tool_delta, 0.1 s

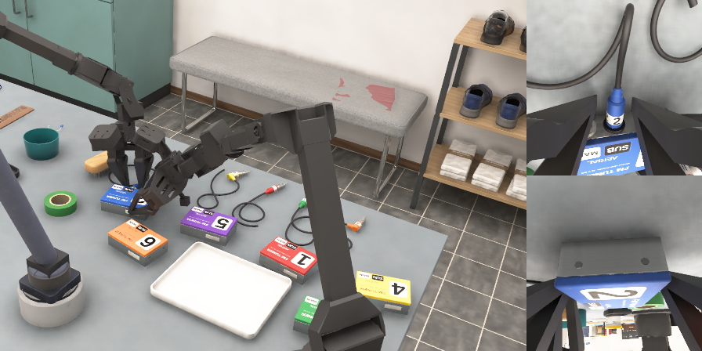R -182 725 1025, -69 71 17, -24 0 -97, 64. L -202 729 1082, 15 94 -32, 94 -23 -24, 27. Camera 748, 5 53 85, 100 -9 0

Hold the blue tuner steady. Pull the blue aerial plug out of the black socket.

R499501500500500500486 L499500501500500500475
